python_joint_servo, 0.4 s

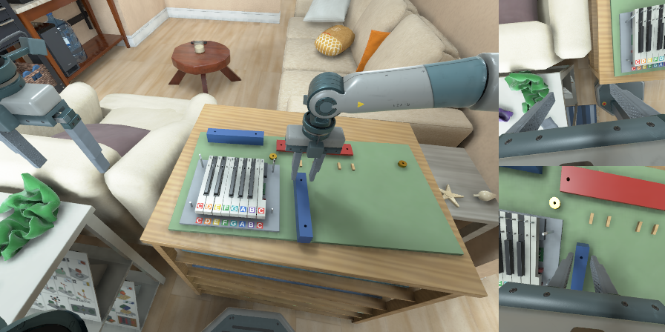R joints 97 30 -107 113 -90 76 -99, 534 -108 73, 0 0 -100, 2 -100 0, 40. L joints 116 78 -97 133 -74 100 -125, 395 400 236, 0 0 -100, 0 -100 0, 128. Torso joints 665. Base. Camera 131 9 586, 64 6 -77, 9 -100 0
right.servo_j([1.692, 0.525, -1.864, 1.977, -1.567, 1.319, -1.723])
right.gripper.move(0.040)
left.servo_j([2.027, 1.367, -1.694, 2.314, -1.283, 1.744, -2.174])
left.gripper.move(0.128)
torso.move(0.665)
base.move(0.000, 0.000, 0.000)

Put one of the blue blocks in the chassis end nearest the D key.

right.servo_j([1.661, 0.522, -1.878, 1.970, -1.602, 1.302, -1.719])
